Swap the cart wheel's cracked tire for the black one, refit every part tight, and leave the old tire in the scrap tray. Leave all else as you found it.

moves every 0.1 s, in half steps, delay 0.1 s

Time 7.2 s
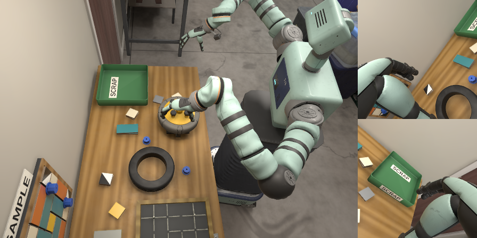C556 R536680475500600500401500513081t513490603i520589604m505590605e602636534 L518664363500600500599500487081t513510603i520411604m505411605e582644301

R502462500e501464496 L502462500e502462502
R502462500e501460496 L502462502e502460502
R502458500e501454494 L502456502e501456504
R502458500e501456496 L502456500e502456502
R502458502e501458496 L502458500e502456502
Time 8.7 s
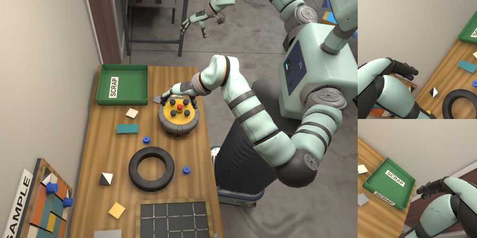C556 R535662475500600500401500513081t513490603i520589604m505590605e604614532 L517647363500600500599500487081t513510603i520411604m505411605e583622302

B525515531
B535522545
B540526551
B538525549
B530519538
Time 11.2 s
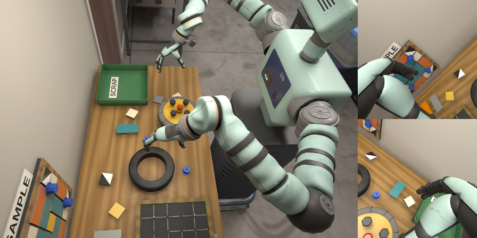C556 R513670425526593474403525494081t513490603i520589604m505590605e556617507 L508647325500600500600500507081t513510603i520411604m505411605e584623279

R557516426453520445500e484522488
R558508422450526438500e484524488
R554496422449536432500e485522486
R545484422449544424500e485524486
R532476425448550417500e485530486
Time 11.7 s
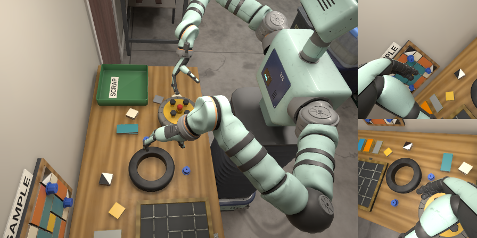C556 R529671402553546429431572495081t513490603i520589604m505590605e552622503 L507647325501600500600499507081t513510603i520411604m505411605e584622279

R513474431452558410500e483536484
R490476441457566405500e485534484
R465480452460570401500e487536485 Le498504500
R444484467462574400500e488542489
R423482486461578404500e495542497
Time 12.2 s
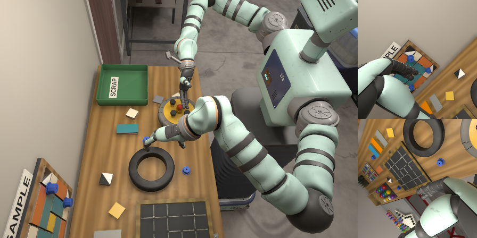C556 R524663385506476403504597477081t513490603i520589604m505590605e547630499 L507647325500600500600500507081t513510603i520411604m505411605e584623279

R410488507463580406500
R406498529466578409500
R413520545471578408500e505544507
R429540556475574407500e507544508
R450562561481568406500e507542506
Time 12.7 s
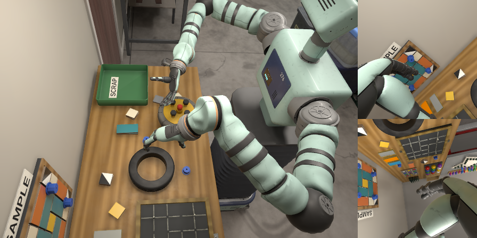C556 R497665391421486440543557430081t513490603i520589604m505590605e547640500 L507647325500600500600500507081t513510603i520411604m505411605e584623279

R472576562485564407500e510540510
R498582557491556410500e509538506
R522578552494548413500e509532506
R540572543496542415500e509528506
R554564536499534420500e509530504
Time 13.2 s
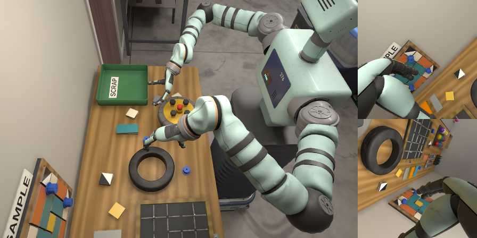C556 R495689408420558486527515405081t513490603i520589604m505590605e550651502 L507647325500600500600500507081t513510603i520411604m505411605e584623279

R561552530500528426500e509526504
R566540525500522433500e509524504
R566526518501516439500e507520504
R560516515501512447500e506516501
R555510512499508455500e506514501
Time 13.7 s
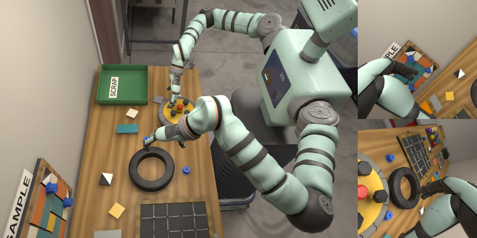C556 R513703415471596499510502401081t513490603i520589604m505590605e553658504 L507647325500600500600500507081t513510603i520411604m505411605e584623279

R547504508500504463500e506512501
R537500508500502471500e502510498
R525498505500502480500e502510498
R516498503501502488500
hold
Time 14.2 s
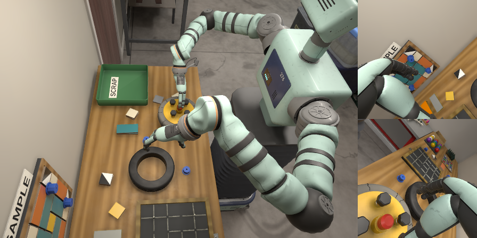C556 R524704417499600500507500400081t513490603i520589604m505590605e555661505 L507647325500600500600500507081t513510603i520411604m505411605e584623279

hold
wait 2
R504496501
R504494501
hold
hold
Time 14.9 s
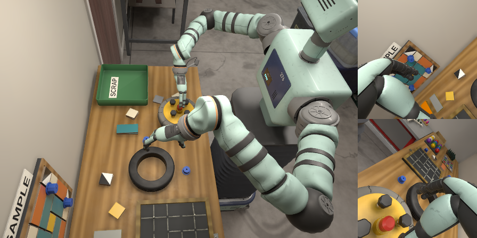C556 R525704417500600500507500400081t513490603i520589604m505590605e555661505 L507647325500600500600500507081t513510603i520411604m505411605e584623279

R502506502t500501500i500496501m500498500
R503518503t500507501i500490501m500493500
R505536503t500512501i500486501m500488500
R505550505500500498500t500515501i500488500m500488500
R503546505t500512500i500489500m500488500
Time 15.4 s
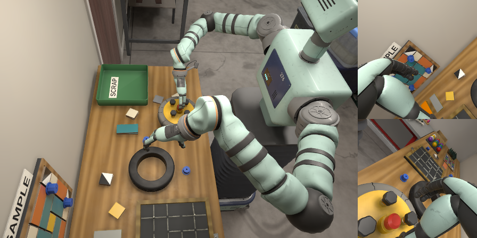C556 R525710418500600500506500400067t513499605i520577606m505580605e556664505 L507647325500600500600500507081t513510603i520411604m505411605e584623279

R503538503t500512500i500489500m500488500
R504532501t500506500i500496500m500489500
R502528500t500505500i500496500m500495500
R502522502t500504500m500496500
R503516503t500502500m500498500
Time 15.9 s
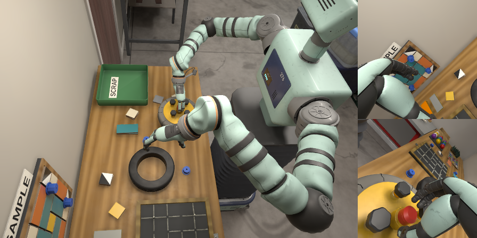C556 R525721418501600500506500400042t513512605i520566606m505566605e558670503 L507647325500600500600500507081t513510603i520411604m505411605e584623279

R502508500500498500500t501511499i500493499m500493499
Rt500503500i500495500m500496500
Rt500507500i500491500m500492500
R504496501500502502500t499509500i500495500m500496500
Rt500504500i500494500m500495500
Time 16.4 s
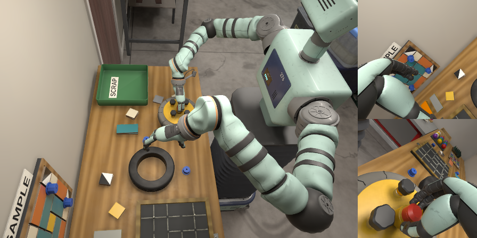C556 R525723418501600500507500400025t513520605i520557606m505558605e558671503 L507647325500600500600500507081t513510603i520411604m505411605e584623279

R502498502500498500500t500499500i500499500m500495500
R502498502500500500500t501507498i499496499m500497499
Rt501518494i499491497m500493497
R502498502t503527489i498486495m499488494
R502498502500498500500t502527489i498486495
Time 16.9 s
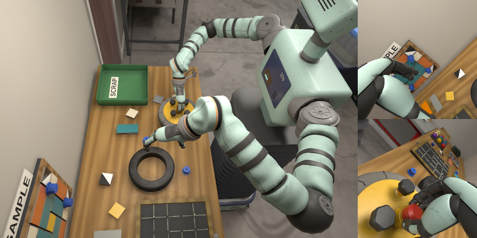C556 R525723418500600500506500400019t513523604i520555605m505555605e558671503 L507647325500600500600500507081t513510603i520411604m505411605e584623279

R502496500i498486495m500487495
R500496500500500500500t501525490
Rt501522492i498487496m500489496
Rt501524491m499488495
Rt501526489i498486495
hold
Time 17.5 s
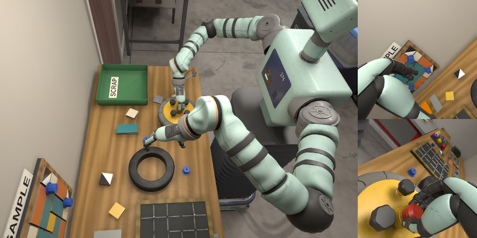C556 R525723418500600500507500400018t514524604i520555605m505555605e558671503 L507647325500600500600500507081t513510603i520411604m505411605e584623279

Rt501526490
R502490500
R502486500
R502480500
R502476500
hold
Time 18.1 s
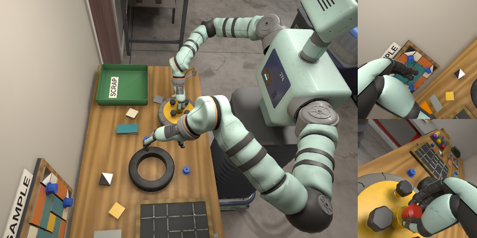C556 R525721418500600500507500400018t514525604i521554605m505555605e558671503 L507647325501600500600499507081t513510603i520411604m505411605e584623279

Rt500522491i498488496
Rt500517494i498491497m500491496
hold
R502496502t501516495
R502488502t501514496i499493498m500492497
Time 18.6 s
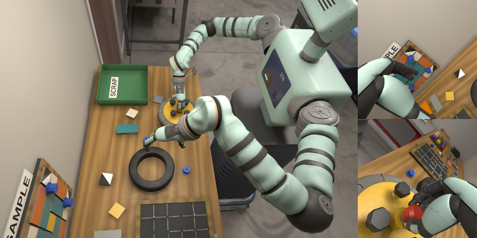C556 R525720418500600500507500400018t512524604i520554605m505556605e558670504 L507647325500600500600499507081t513510603i520411604m505411605e584623279

R504478501t501512496i499494498m500493497
R504470501t501512497i499495499m500494498
R503468503t501511497
R509466514t502510498m500495498
R520466533i499495499
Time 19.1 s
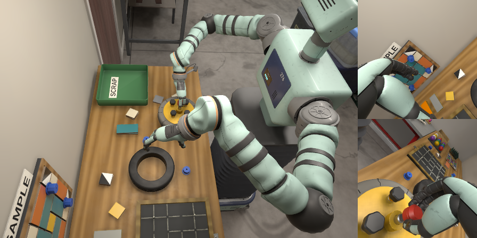C556 R525714419500600500507500400019t511523604i520554605m505556605e557667505 L507647325500600500600500507081t513510603i520411604m505411605e584623279

R534478559
R546494581
R550510591t501512497
R550526589t501513496i499494498m500494498
R548544582
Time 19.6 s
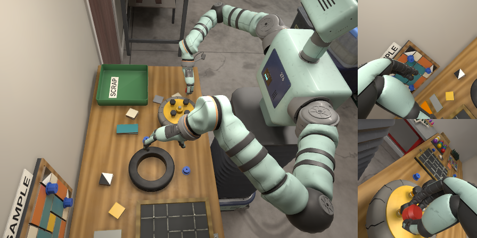C556 R536712438500600500507500400019t512523604i520554605m505556605e569660520 L507647325500600500600500507081t513510603i520411604m505411605e584623279

R541560574
R534574561
R528586549
R520594533
R512596519
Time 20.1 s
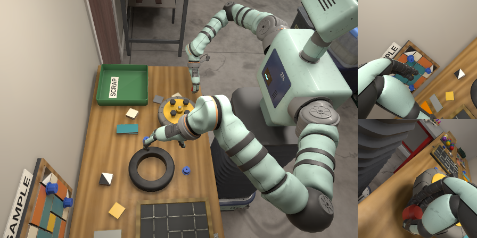C556 R545732455500600500507500400019t512523604i520554605m505556605e586663529 L507647325500600500600500507081t513510603i520411604m505411605e584623279

R507588508
R502576498
R501556496
R500540498
R502528498
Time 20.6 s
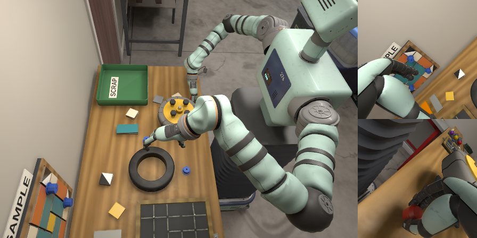C556 R546754456501600500507500400019t512524604i520554605m505556605e589676524 L507647325500600500600500507081t513510603i520411604m505411605e584623279

R502520498t502509498i499495499m500495498
Rt501503499i500498499m500498499
R502500500500498500500t500499500i500501500m500501500
Ri500501500
Rt500499500i500502500m500502500
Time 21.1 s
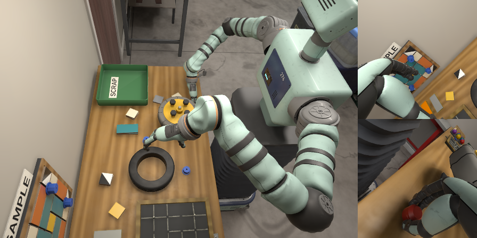C556 R546758456501600500508500400022t512522604i520555605m505557605e589680522 L507647325500600500600500507081t513510603i520411604m505411605e584623279

Rt500498500i500503500m500503500
Rt500494500i500507500m500506500
Rt500494500i500507500m500506500
hold
hold
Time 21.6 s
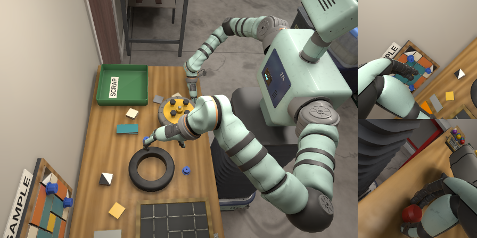C556 R546758456501600500508500400034t512516604i520563605m505563605e589680522 L507647325500600500600500507081t513510603i520411604m505411605e584623279

R500484500
R500470500t501501500i500498500m500498500
R502460500500502500500t501506500
R503454503500504500500t500501500
R507448508500512500500
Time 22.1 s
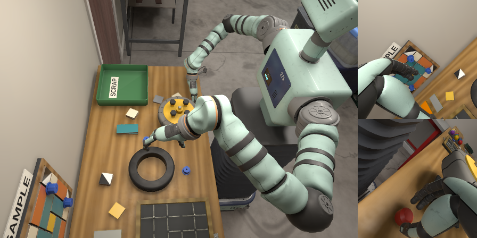C556 R546751456500600500507500400032t513518604i520562605m505562605e588676524 L507647325500600500600500507081t513510603i520411604m505411605e584623279

R507440514500520500500t500498500
R499426506498528500500
R485416493498534500500
R471418475500536500500
R460426459500536500500
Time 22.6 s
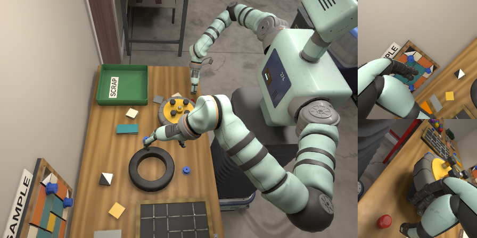C556 R544732457500600500482500402033t513517604i520562605m505562605e591663530 L507646326500600500600500507081t513510603i520411604m505411605e584623279

R452438447500538500500
R449448440498538500500
R446456437498536500500
R444462435500536500500
R445470433500538502500
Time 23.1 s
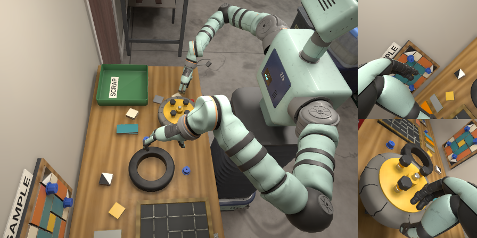C556 R529718441501600500450500414033t513517604i520562605m505562605e579664525 L507647325500600500600500507081t513510603i520411604m505411605e584623279

R445480433500536502500
R455496443500530502500e455542441
R468508458500524502500
R484520478500514500500
R497528495500506500500
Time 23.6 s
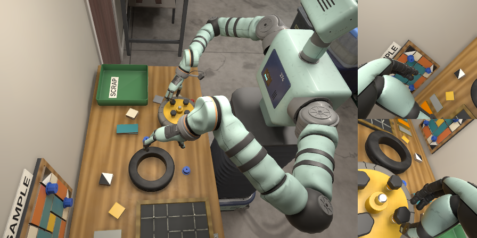C556 R517716426500600500428500431033t513517604i520562605m505562605e566673510 L507647325500600500600500507081t513510603i520411604m505411605e584623279

R504528501
R505524503t500502500i500497500m500498500
R503512503t500505500i500495500m500495500
R502502500500498500500i500495500
Rt500504500i499500500m500495500
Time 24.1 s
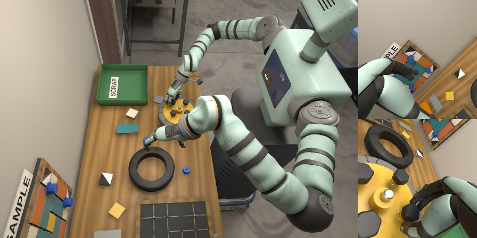C556 R517722426500600500427500432027t513519604i520559605m505559605e567678508 L507647325500600500600500507081t513510603i520411604m505411605e584623279

Rt500504500i500501500m501500500
Rt500499500i500499500m501500500
Rt500506499i500494499m500497499
R504498501500492500500t501513496i499491498m499492497
R504498501500452500500t501515496i499491498
R502498500500412500500t501515495i499490497m500492497
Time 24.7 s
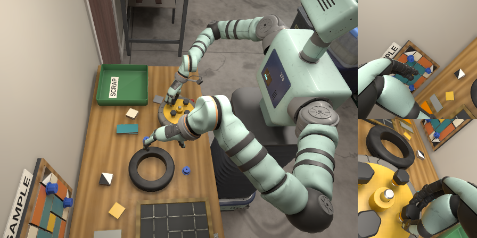C556 R516722426500600500429500430022t513523604i520558605m505557605e566677508 L507647325500600500600500507081t513510603i520411604m505411605e584623279

R502498502498396500500t502515495m500491497e468468487
R502496502498392500500
R502496500500390500500
R502496498500390500500
R502496498498390500500
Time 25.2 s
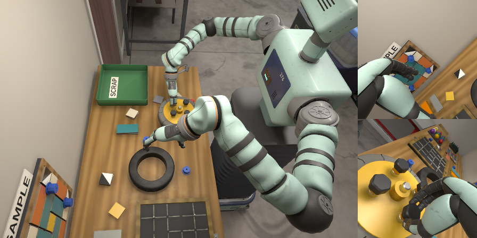C556 R516723426500600501516500401021t513524604i521557605m505557605e557670503 L507647325500600500600500507081t513510603i520411604m505411605e584623279

R504496499500390500500
R504496501500390500500
R504496501500392500500
R506496501502392500500
R506496501502392500500t501515496i498492498m501494498
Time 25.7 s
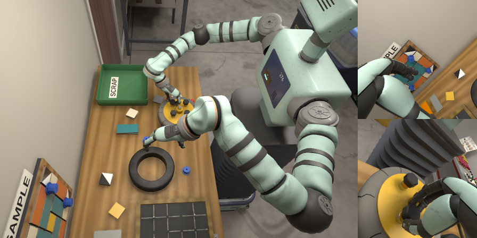C556 R516723425501600499594499465021t513523604i521557605m505556605e545666480 L507647325501600500600499507081t513510603i520411604m505411605e584623279

R504496501502400502500t501517495
R504496501502416502500t501513497i499494499m500495499e489480457
R505496503502450500500t500504499i500497499m499498499
Rt500499500i501500500m499500500
Rt499499500i500501500m500501500
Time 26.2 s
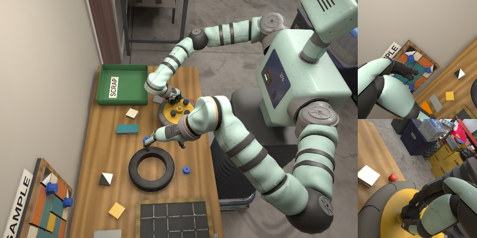C556 R516722425500600500590499544022t514522604i520557605m505556605e540662467 L507647325500600500600500507081t513510603i520411604m505411605e584623279

R503496503500508500500t499499500i500502500m500502500
R502496502500546502500t499498500i500503500m500503500
R502498502500588502500
R501498504500606500500m500502500
R501498506500608500500t500499500m500502500
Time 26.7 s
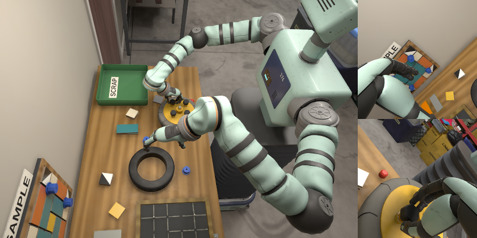C556 R516722425500600501599500511028t513519604i521560605m505559605e541662471 L507647325500600500600500507081t513510603i520411604m505411605e584623279

R503498505498610500500t500499500
R503498505498610500500i499501500
R501498504500610500500t500499500m501501500
R502498502500610502500e547504586
R503498503498610502500
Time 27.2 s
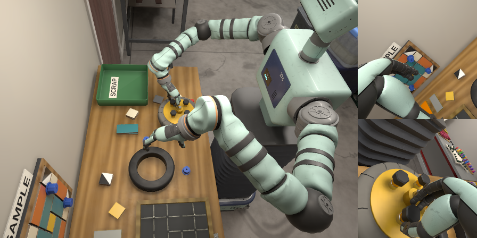C556 R516722426501600501560501420030t513518604i520561605m505561605e550667493 L507647325500600500600500507081t513510603i520411604m505411605e584623279

R503498503498610502500
R503498503500610502500
R504498501500608500500
R506496499498608502500e527524516
R505496497498608502500
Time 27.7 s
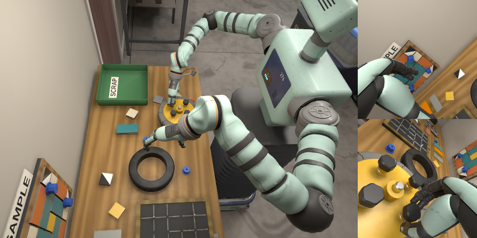C556 R516723426501600502461502408031t513518604i520562605m506561605e560664509 L507647325500600500600500507081t513510603i520411604m505411605e584623279

R502496498498610502500
R502496500500610502500
R502496500502610502500
R502496500502610502500t500502500i500497500m500498500
R502498498503610503500t500505500i500495500m500495500
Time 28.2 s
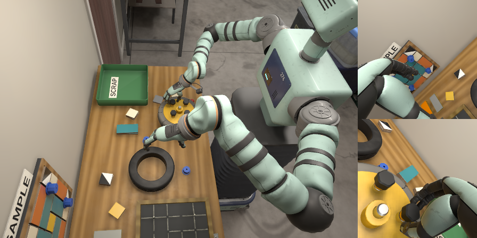C556 R517722426501600499401501488031t513517604i520562605m506561605e563680501 L507647325500600500600500507081t513510603i520411604m505411605e584623279

R502498498504602501500
R504496499504560501500t500504500i500495500m500495500
Rt500499500i500499500m500495500
R503498503502504500500t501503499i500498499m500498499
R503498503500494500500t501510498i499494499m500495498
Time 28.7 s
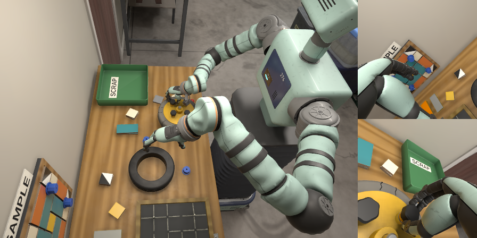C556 R517722426500600500416500554024t512521604i520557606m506557606e566696480 L507647325500600500600500507081t513510603i520411604m505411605e584623279

R504498501500454500500t502518495i499491498m499493497
R503498503500412500500t501515496i499492498
R502498502500394498500t501515496i499491497
R502498502500390498500t501516495i498490497m500492497
R503498503498388498500
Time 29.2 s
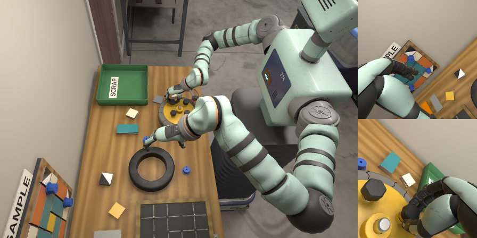C556 R517722426500600500400500503021t513523604i520557605m505556605e562683497 L507647325500600500600500507081t513510603i520411604m505411605e584623279

R503498503498388498500
R504498501498392498500
R504498501498394500500
R503498503498396500500
R502498502498398498500
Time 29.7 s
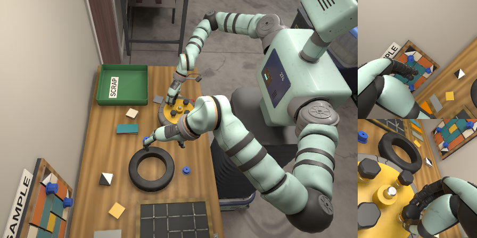C556 R516722426500600501447501415021t512524604i520557605m505556605e560664510 L507647325500600500600499507081t513510603i520411604m505411605e584623279

R502498500498394498500
R502496500498390500500
R504496501498390500500
R504498501498390498500
R504496499500390500500
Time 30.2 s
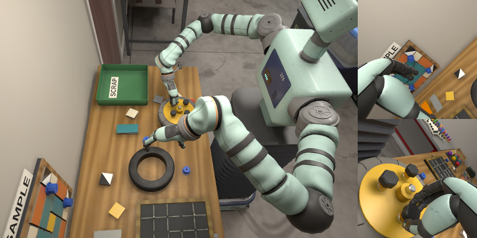C556 R516722426500600500544500410021t512524604i520557605m505556605e551663498 L507647325500600500600500507081t513510603i520411604m505411605e584623279

R504496499502392500500
R506496501502392500500
R506496501500390502500
R504496501502392502500
R503496503502396500500t501514496i499492498m500494498
